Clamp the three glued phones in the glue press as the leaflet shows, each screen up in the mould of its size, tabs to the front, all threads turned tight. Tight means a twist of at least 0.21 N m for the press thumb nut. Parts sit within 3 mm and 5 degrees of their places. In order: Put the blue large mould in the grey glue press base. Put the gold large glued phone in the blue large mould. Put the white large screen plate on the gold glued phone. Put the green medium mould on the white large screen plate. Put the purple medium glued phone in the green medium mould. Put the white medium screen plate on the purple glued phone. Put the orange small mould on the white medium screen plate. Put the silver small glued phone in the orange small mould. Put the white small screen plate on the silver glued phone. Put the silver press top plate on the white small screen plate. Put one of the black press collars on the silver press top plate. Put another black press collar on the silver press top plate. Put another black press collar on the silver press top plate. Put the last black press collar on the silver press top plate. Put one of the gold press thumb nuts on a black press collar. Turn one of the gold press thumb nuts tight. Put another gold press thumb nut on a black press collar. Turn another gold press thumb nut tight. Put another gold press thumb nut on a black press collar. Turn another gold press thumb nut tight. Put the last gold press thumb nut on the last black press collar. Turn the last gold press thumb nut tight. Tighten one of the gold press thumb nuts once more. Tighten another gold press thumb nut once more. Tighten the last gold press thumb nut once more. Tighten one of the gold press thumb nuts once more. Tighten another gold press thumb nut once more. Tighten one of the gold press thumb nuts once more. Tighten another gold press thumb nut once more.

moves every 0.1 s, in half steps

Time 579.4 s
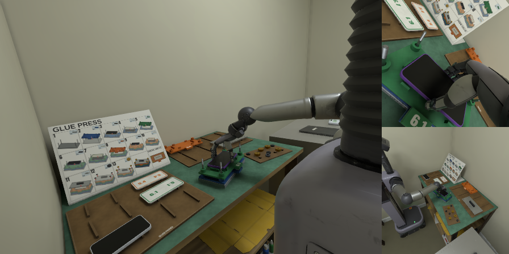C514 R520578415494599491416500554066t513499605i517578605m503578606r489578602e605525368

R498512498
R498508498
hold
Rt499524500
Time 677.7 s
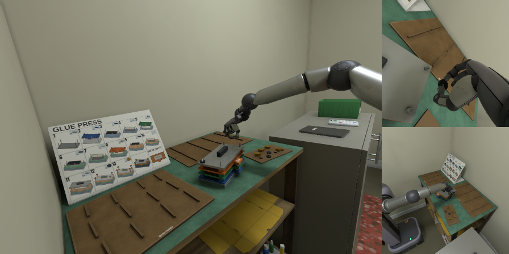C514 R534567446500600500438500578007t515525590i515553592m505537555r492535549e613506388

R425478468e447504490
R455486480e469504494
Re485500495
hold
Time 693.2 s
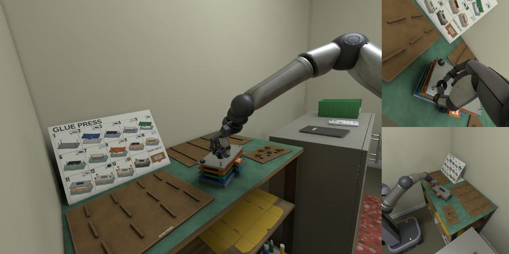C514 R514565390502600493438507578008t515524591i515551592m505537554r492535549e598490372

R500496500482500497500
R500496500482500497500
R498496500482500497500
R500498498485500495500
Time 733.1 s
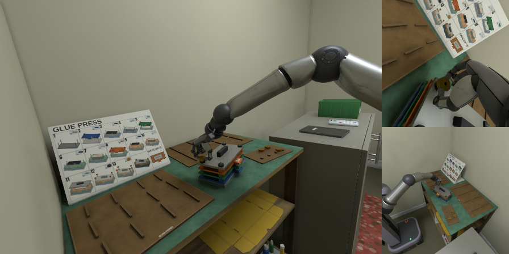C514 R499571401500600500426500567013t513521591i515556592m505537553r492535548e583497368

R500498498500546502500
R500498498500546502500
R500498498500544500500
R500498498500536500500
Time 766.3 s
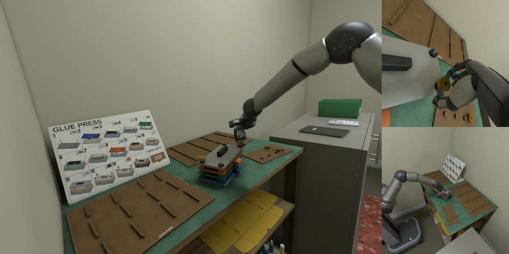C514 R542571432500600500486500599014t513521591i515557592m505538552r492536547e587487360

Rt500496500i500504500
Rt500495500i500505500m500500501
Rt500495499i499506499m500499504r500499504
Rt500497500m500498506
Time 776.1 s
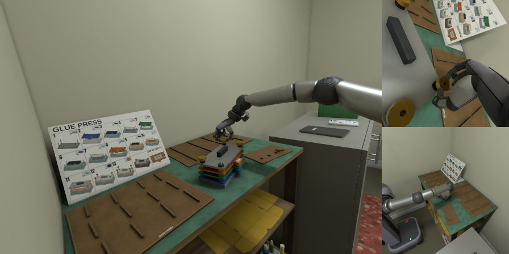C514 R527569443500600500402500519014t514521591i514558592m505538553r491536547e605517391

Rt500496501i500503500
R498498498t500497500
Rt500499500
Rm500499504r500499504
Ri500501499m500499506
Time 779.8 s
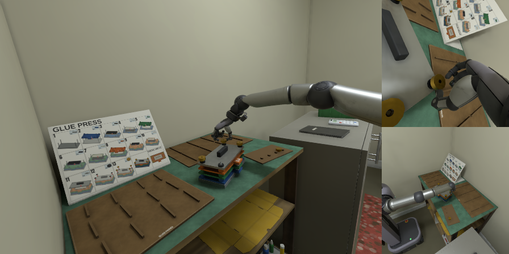C514 R525570445500600500402500519019t512517591i514561591m505537562r492534556e601519391

R509496443e553460502
R526498468
R533498520
R521498551
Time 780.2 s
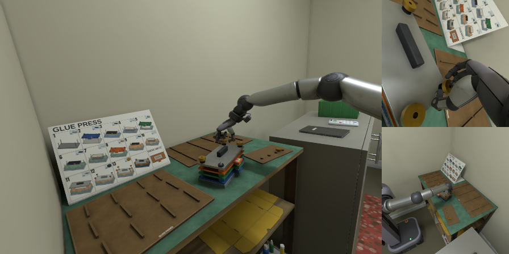C514 R528569440500600500402500519018t514518591i514561592m505537562r492534556e608515391

R491500549
R469500523
R464498473
R478498443
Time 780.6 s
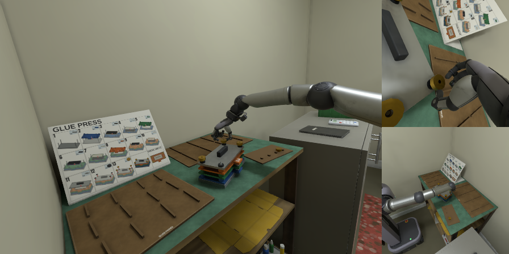C514 R525570445500600500402500519019t512517591i514561591m505537562r492534556e601520391

R509498443
R526500468t504502499
R533498518
R521498551t500500499
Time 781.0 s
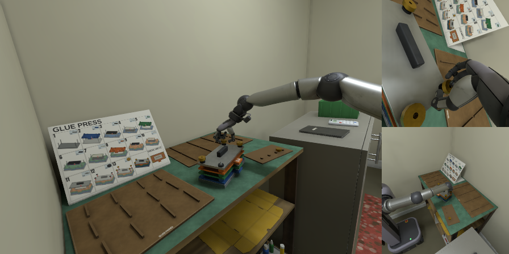C514 R528570440500600500402500519018t514518591i514561592m505537562r492534556e608514391

R491500551
R471502523t499500500
R464498473
R478496443
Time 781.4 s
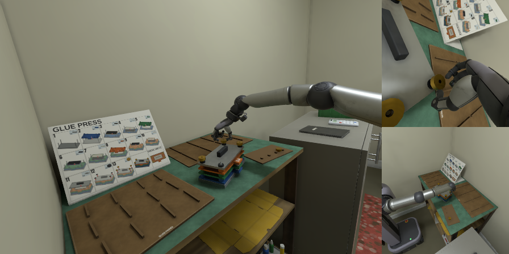C514 R525570445500600500402500519019t512517590i514561591m505537562r492534556e601519391

R509496443t502501500
R528498469
R533498518
R521498551
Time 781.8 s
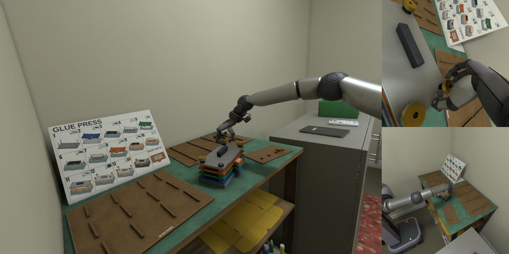C514 R528569440500600500402500519019t514518591i514561592m505537562r492534556e608514391

R491500551
R471502523
R464498473
R478496443
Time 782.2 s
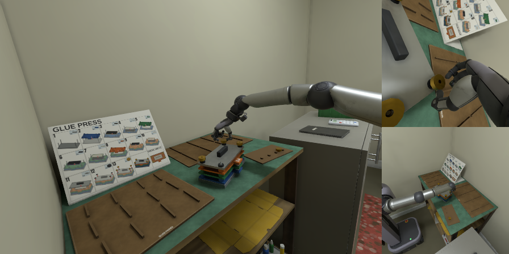C514 R525570445500600500402500519019t512517591i514561591m505537562r492534556e601519391

R509498443
R526498468t504502499
R533498518
R521498551
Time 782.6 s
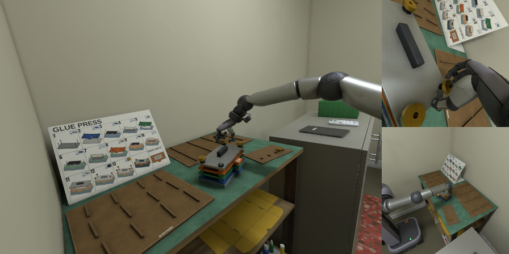C514 R528570440500600500402500519018t514518590i514561592m505537562r492534556e607514391

R491500551t499500500
R471502523t499500500
R464500473
R478496443e523470498
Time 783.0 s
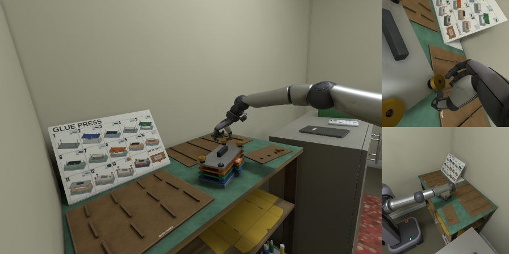C514 R525570445500600500402500519019t512517590i514561591m505537562r492534556e601519391

R509496443t502501500
R526498470
R533498520
R524500545
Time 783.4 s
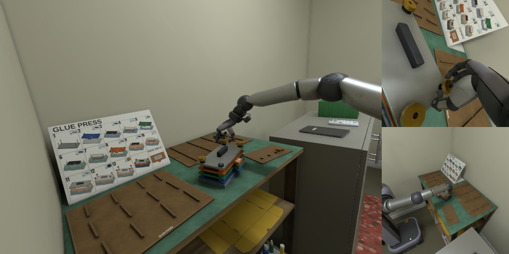C514 R527570439500600501402500519018t513518591i514561591m505537562r492534556e608515391

R501500529
R486500499
R484498485
hold
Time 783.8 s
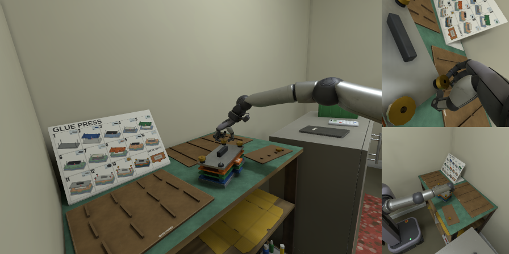C514 R527570443500600500402500519018t514518590i514561591m505537562r492534556e605517391

hold
hold
hold
R512498510
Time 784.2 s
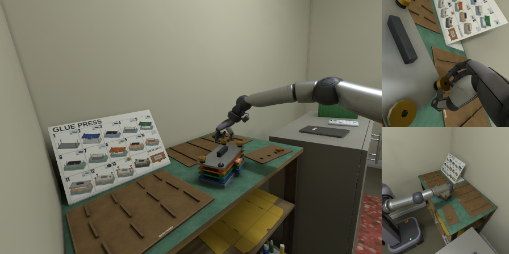C514 R527570442500600500402500519018t514518590i514561591m505537562r492534556e605517391

R518498524
R501500527
R475500514
R464498475
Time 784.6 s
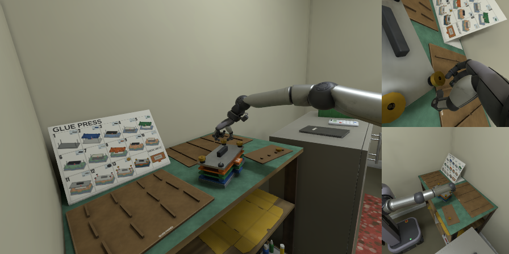C514 R526570446500600500402500519018t514518590i514561591m505537562r492534556e601520391

R474498444
R504496444500500500500
R524496460
R531498508t503502499
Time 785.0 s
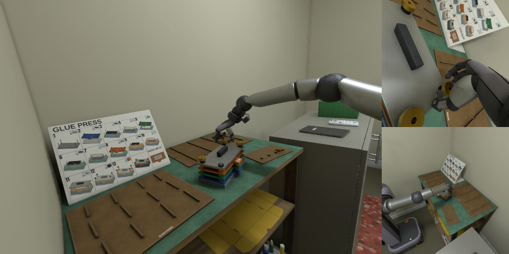C514 R527570439500600500402500519018t513518591i514561591m505537562r492534556e606515391

R526500547t501501500
R498500553
R474500532
R462498483
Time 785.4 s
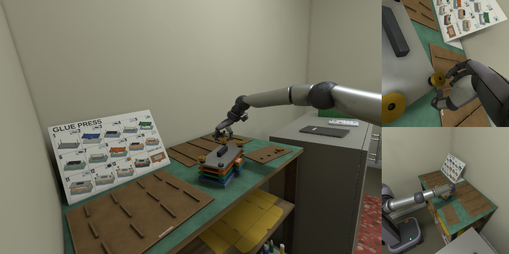C514 R526570446500600500402500519018t514518591i514561591m505537562r492534556e601520391

R471496446
R505496442
R524498458
R531498508t503502499
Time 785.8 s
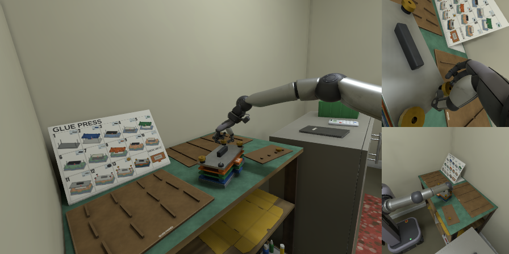C514 R527570439500600500402500519018t514518591i514561591m505537562r492534556e606514391

R525498549t501501499
R498500553
R474500532t499500500
R463498481
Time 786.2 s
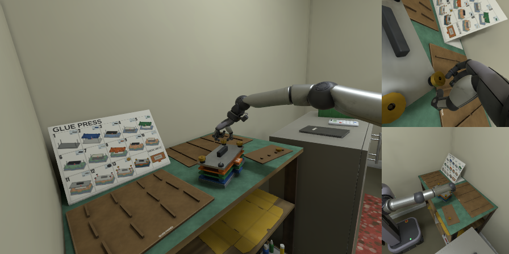C514 R526570446500600500402500519017t514518590i514561591m505537562r492534556e601520391

R471498446
R503496442
R524498458t505502499
R531498508t504502499
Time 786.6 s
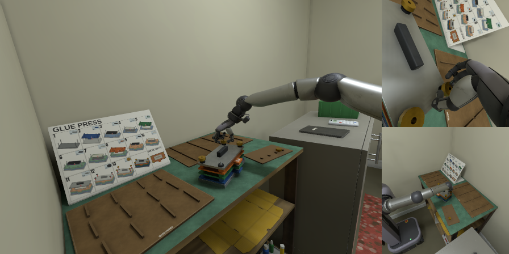C514 R527570439500600500402500519018t514518590i514561591m505537562r492534556e606514391

R526500547t501501500
R498500553
R474502532t499500500
R464498483
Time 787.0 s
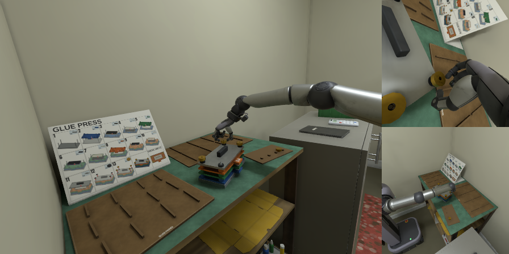C514 R526571446500600500402500519018t514518590i514561591m505537562r492534556e601520391

R473496446e515474497
R505496442
R524496458t504502500
R531498508
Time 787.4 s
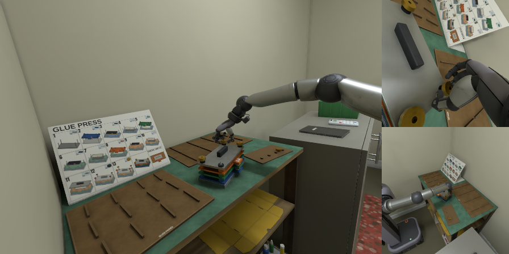C514 R527570439500600500402500519018t513518591i514561591m505537562r492534556e606515391

R523500549
R496500552
R474500532
R465498481
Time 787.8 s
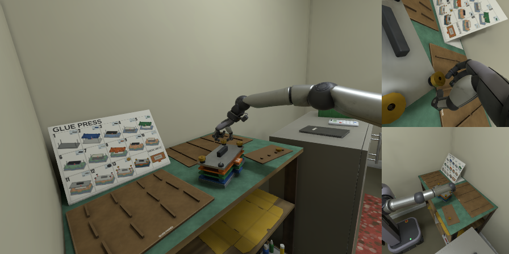C514 R527571446500600500402500519018t514518591i514561591m505537562r492534556e601520391

R474496444
R503496442
R524496460
R531498510
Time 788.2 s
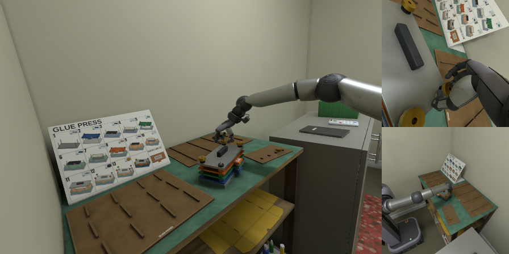C514 R526570439500600500402500519018t514518591i514561591m505537562r492534556e606515391

R525500549
R498500553
R474500530
R463498481
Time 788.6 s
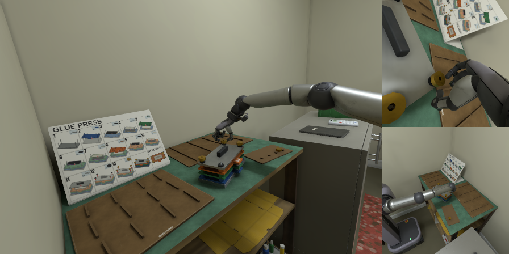C514 R526571446500600500402500519018t514518591i514561591m505537562r492534556e601520391

R473498446
R504496444
R524496460
R531498508t503502499
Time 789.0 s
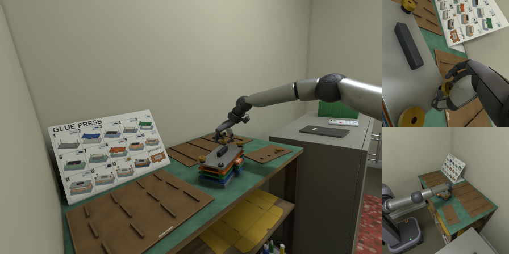C514 R527570439500600500402500519018t514518591i514561591m505537562r492534556e606515391

R526498547t501500499
R498500553
R474500532t499500500
R462498483
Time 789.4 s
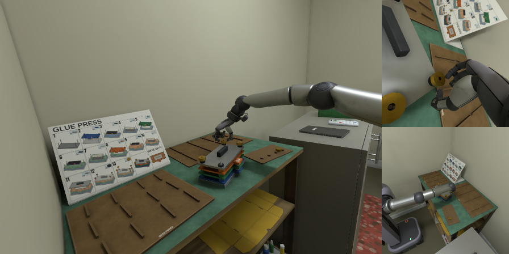C514 R526571446500600500402500519018t514518590i514561591m505537562r492534556e601520391

R473496446
R505496442
R524498458t505502499e556468506
R531498508t504502499
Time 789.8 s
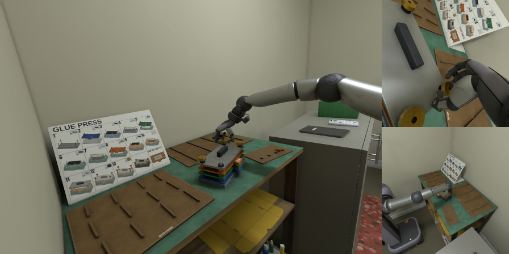C514 R527570439500600500402500519018t514518590i514561591m505537562r492534556e606515391

R524500547t501501500
R496500552
R474502532t499500500
R464498483
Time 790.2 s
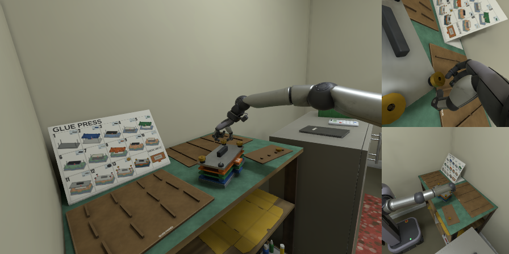C514 R526571446500600500402500519018t514518590i514561591m505537562r492534556e601521391

R474498444
R503496442
R524498458t505502499
R531498508t504502499
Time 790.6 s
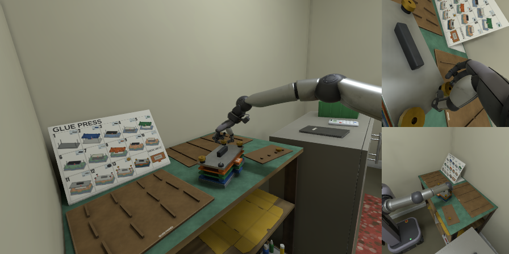C514 R527570439500600500402500519018t514518590i514561591m505537562r492534556e606515391

R526498547t501501500
R498500553
R474500532
R462498483
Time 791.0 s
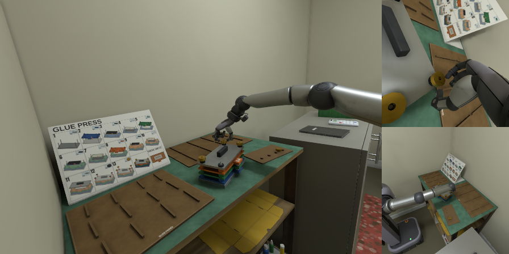C514 R526571446500600500402500519018t514518590i514561591m505537562r492534556e601520391

R471496448
R495496458
R511498484
R513498506t504502499
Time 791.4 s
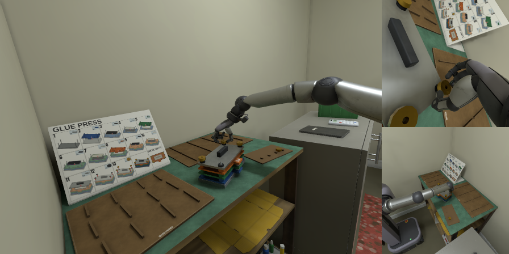C514 R526570442500600500402500519019t513517591i514561591m505537562r492534556e604517391

hold
hold
Rt499500500
hold
Rt499504500i500496500
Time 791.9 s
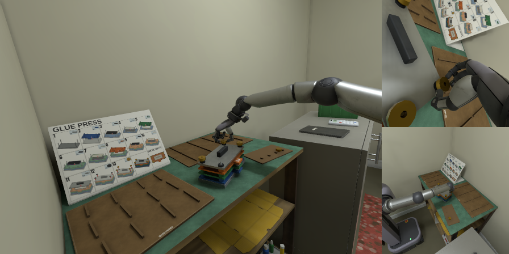C514 R526570443500600500402500519018t514518591i514561591m505537562r492534556e604517391

R500500498500502500500t500505500i500495500
R501500496500504500500
Rt500498500i501495500
R498498498500504500500t500502499i501496499
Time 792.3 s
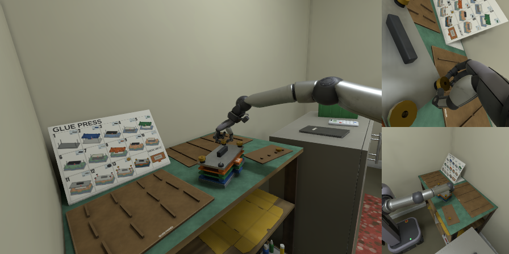C514 R527571443500600500402500521013t514521591i514557592m505537562r492534556e605517391

R498500498500514500500t501510496i502489495m500500498r500500498
R500498498500526500500t502519492i503484490m500500497
R501498496500538500500t502520491i503483489r500500497
R501498496500544498500t503521491i504481489m500500497
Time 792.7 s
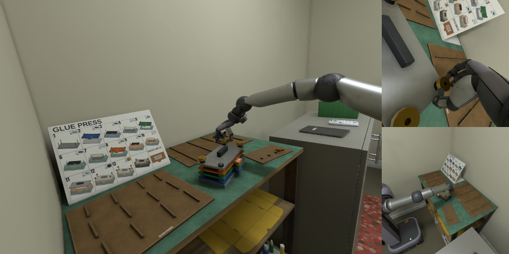C514 R526571443500600500406500533012t514522590i515556591m505537560r492534553e605513390

R499498496500544498500t503521490r500500498
R499498494500544500500m500500497r500500498e484460477
R499498496502546500500i503480488r500500498
R501498496500546500500
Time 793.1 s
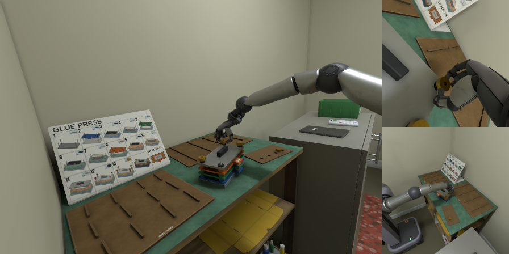C514 R527571443500600500418500558012t513522591i515556592m505537556r492534551e602506386

R499498496500546500500m500500498r500500498
R499500496500544500500
R499500496500536498500
R499500496500526498500m500501498r499501498
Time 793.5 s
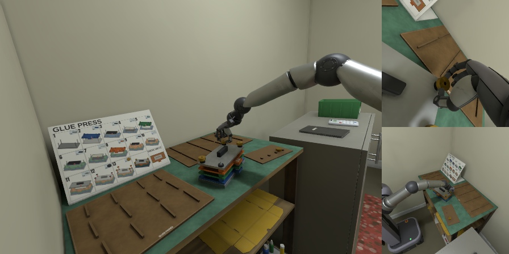C514 R527571443500600500436500577011t513522591i516556592m505537555r492534549e596501380

R499498496500518500500
R499500496500516500500
R499500496500516500500
R499500496500516498500t505520490r500501499
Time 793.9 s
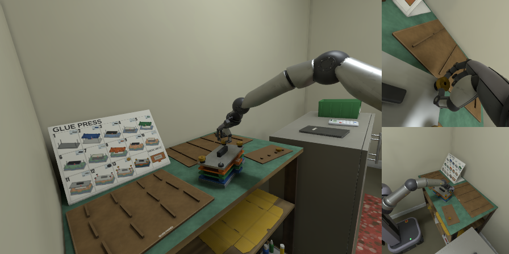C514 R527571442500600500445500583012t512522591i516556592m505538553r491535548e592499377

R499500496500516498500
R499500496500516500500
R499500496500516500500
R499500496500516500500
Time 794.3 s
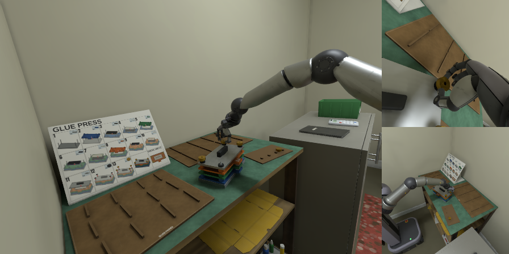C514 R527571442500600500453500588012t513522591i516556592m505538553r491536547e589499374

R499500496500516498500
R499500496500516498500
R498500498500516500500
R498500498500516500500t506521489
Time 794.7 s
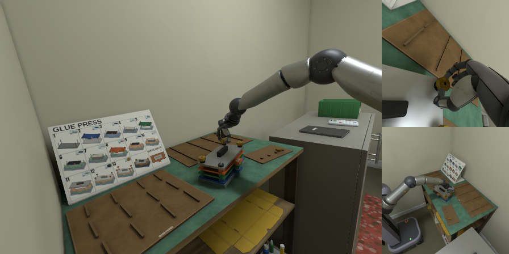C514 R527571442500600500461500592012t512522591i516556592m505538553r491536547e586499372

R498500498500516500500
R498498498500516500500
R498498498500516500500
R498498498500516500500
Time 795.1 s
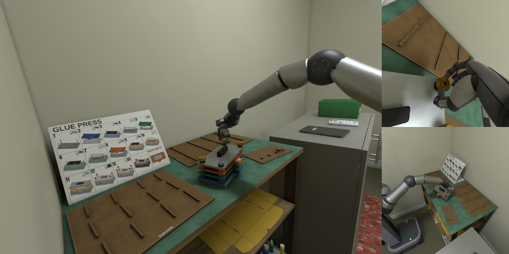C514 R527571442500600500470500595012t512522591i516556592m505538553r491536547e584499370

R499498496502516500500
R499498496502516500500
R498498498500516500500
R500498498500496500500t508521489
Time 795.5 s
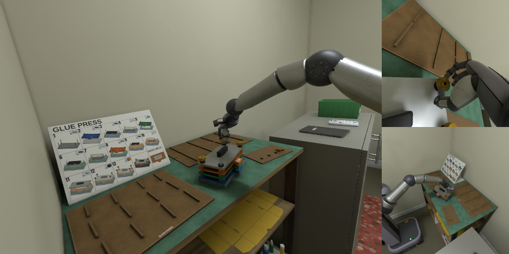C514 R527571442500600500478500598012t512522591i517556592m505538553r491536547e581499368

hold
hold
R498498498
hold
